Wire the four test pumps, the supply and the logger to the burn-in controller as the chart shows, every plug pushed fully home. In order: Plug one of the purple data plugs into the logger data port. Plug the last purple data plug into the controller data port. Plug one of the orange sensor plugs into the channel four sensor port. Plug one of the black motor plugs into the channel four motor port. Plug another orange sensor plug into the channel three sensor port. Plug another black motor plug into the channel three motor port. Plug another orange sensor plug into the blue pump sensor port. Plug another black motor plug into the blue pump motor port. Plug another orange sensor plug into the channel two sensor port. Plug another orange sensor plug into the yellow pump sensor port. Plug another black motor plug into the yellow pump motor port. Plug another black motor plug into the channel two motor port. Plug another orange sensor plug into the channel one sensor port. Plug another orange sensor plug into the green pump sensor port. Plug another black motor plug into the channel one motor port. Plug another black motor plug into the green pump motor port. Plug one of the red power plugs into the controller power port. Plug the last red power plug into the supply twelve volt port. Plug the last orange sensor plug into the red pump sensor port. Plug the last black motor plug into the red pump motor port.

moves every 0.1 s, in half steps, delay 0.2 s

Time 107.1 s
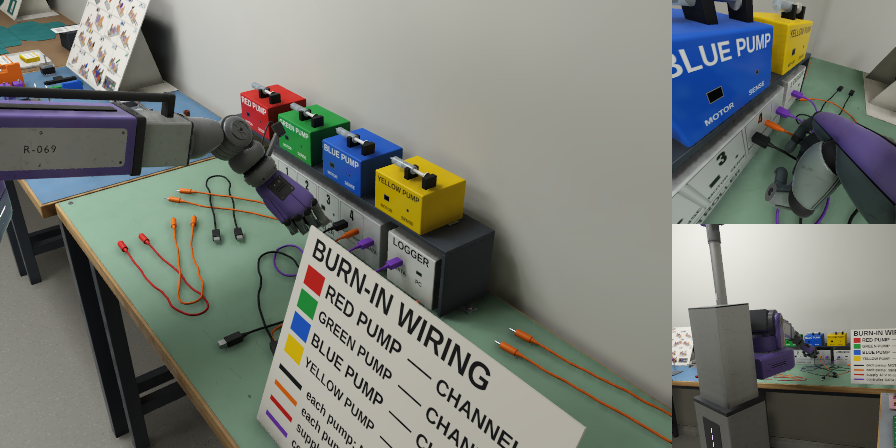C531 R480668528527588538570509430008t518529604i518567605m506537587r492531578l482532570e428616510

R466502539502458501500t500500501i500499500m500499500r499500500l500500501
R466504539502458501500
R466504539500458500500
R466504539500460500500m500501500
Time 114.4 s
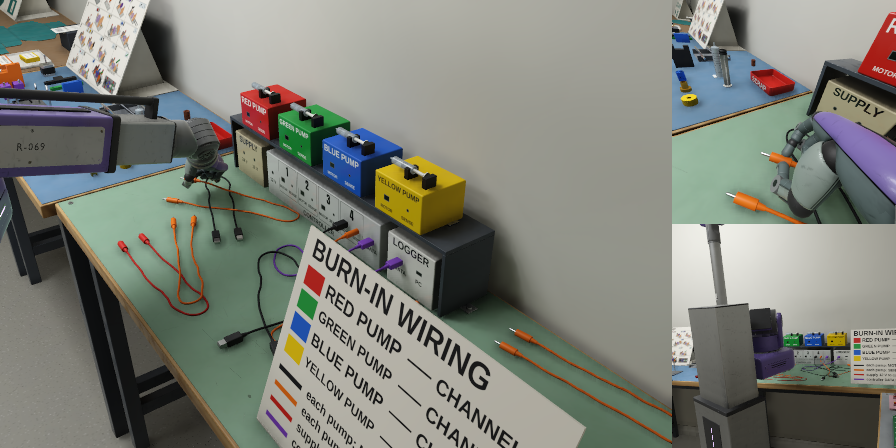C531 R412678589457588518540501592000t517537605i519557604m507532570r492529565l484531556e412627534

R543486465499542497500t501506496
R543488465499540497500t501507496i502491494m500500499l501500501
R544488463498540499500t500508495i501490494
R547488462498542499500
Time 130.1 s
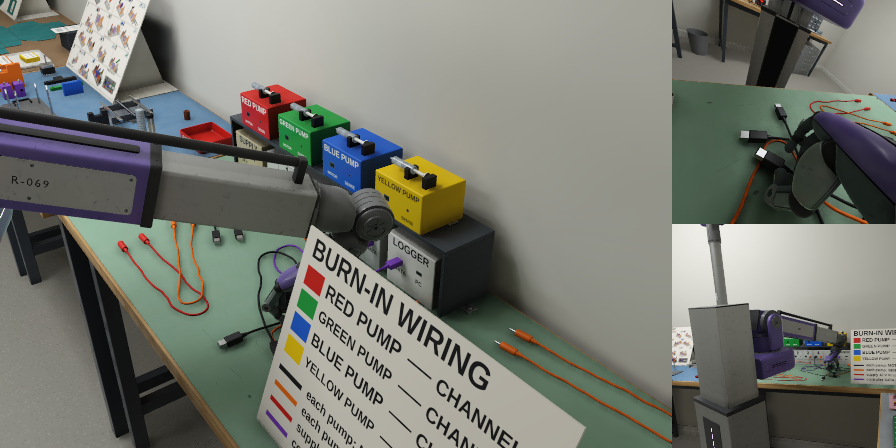C531 R476684466496597474401500516009t518528604i518568605m506536586r491531579l482532570e483628472

R498514499
Ri499500501
Rt500503501i500498501
Rt500505501i500497501
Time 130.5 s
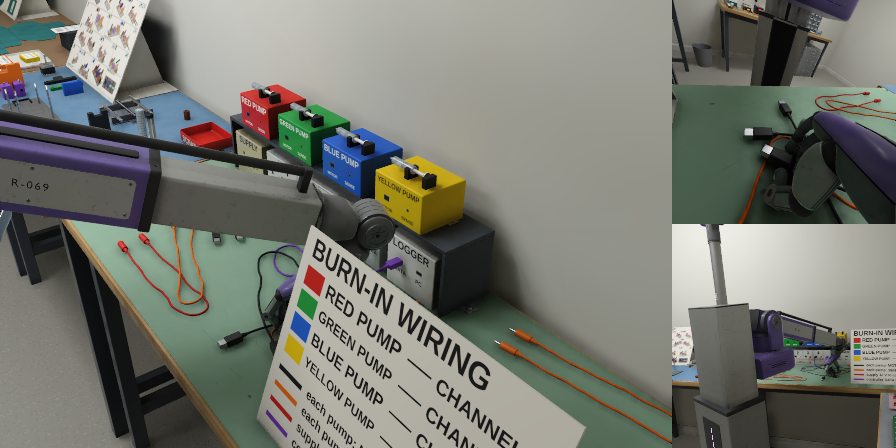C531 R476687465494594466401500516009t518527603i518567604m506536586r491531579l482532570e484633475

Ri500497501
Ri500496500
Rt499503500i500496500
Ri500496500
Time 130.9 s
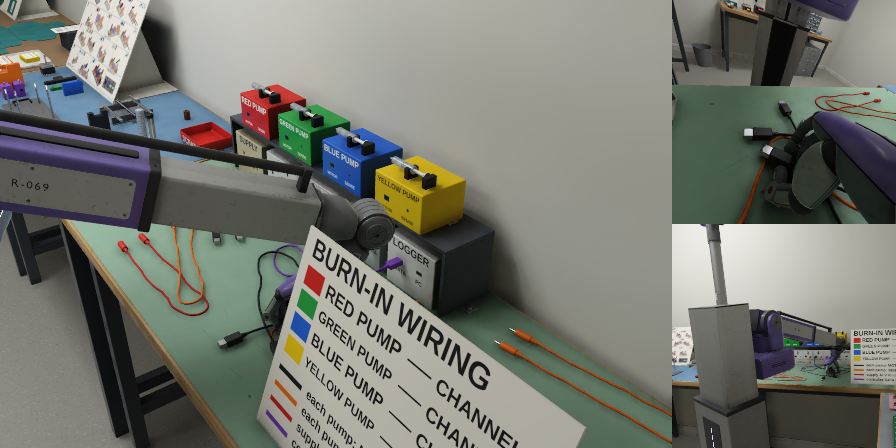C531 R476687465495594466401500516005t518530604i518565604m506536586r491531579l482532570e484633475

Rt499503500i500496500
Ri500496500
Rt499501500i500500501
Rt500505498i501496498m500500499r500500497l501500499
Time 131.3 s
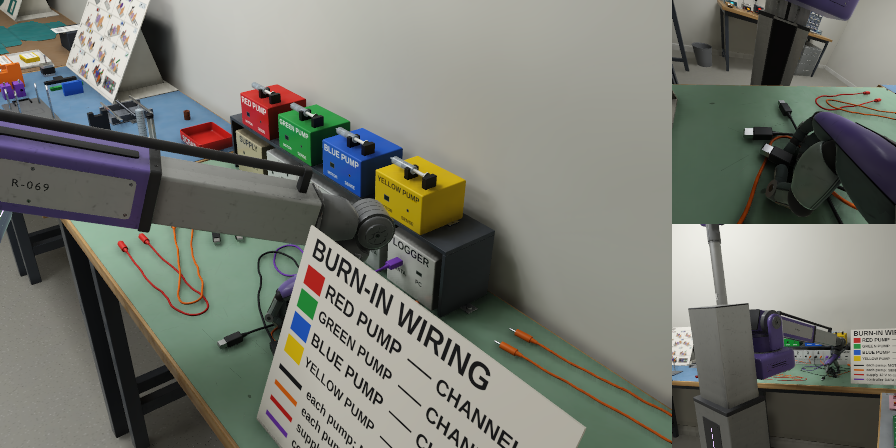C531 R476687465495594466401500516002t518532603i519561604m506536586r491531579l482532570e484633475

Rt500509496i502491495m500498496r500499496l501499496
Rt500512495i502488494m500498496r500499496
Ri502489494m500498496r500499496l502499496
Ri502489494m500498496r500499496l502500496
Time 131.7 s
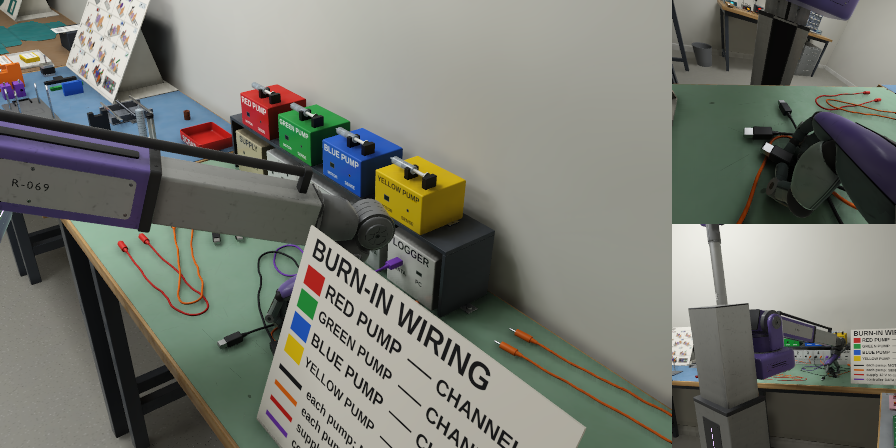C531 R476688465495594466401500516000t519534603i519560603m506535584r491531576l482532568e484634475

Rm500499496r500499496l501500496
Rt500511494m500499496r500499496l501499496
Rm500499496r500499496l500499496
Rm500499496r500499496l500500496
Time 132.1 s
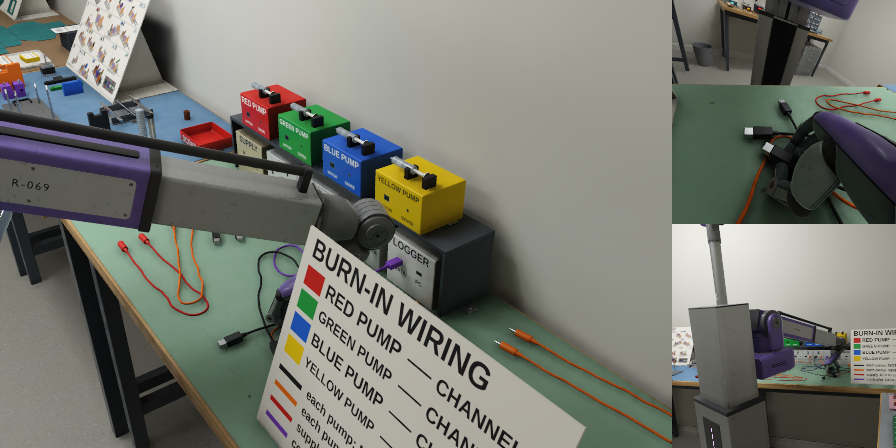C531 R476687465495594466401501516000t519534604i519560603m506533579r491530572l484531562e484633475

Rm500499496r500499496
R496502498502500501500t500513493i503487492m500500496r500500496
R496486498509504500500t501517489i504483488r500500496
R496468500514510498500t501518489i504482488m500500497
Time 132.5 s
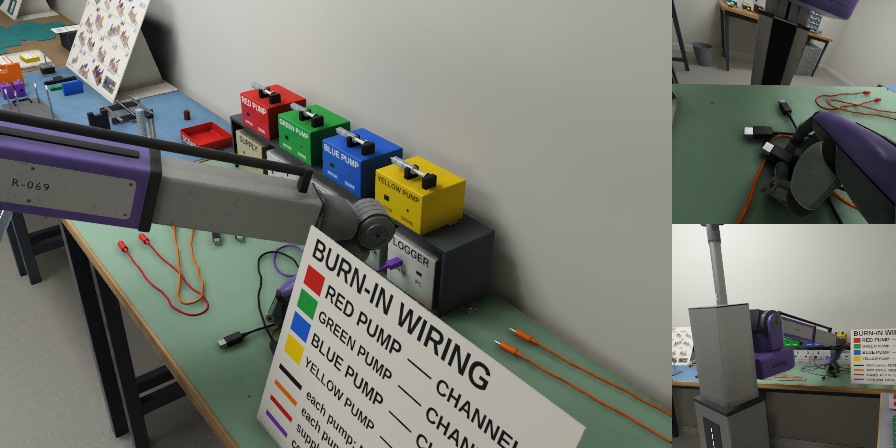C531 R477687465495594466401501516000t519534604i519560603m507532574r492528568l483531558e484633475

R495456506518522495500i504483489m500500497r500500497l501500499
R495460511516532494500t500513492i503488493r500500496
R496468513512538493500t500510494i502490495l500500499
R493478514508540493500t500512493i503488494
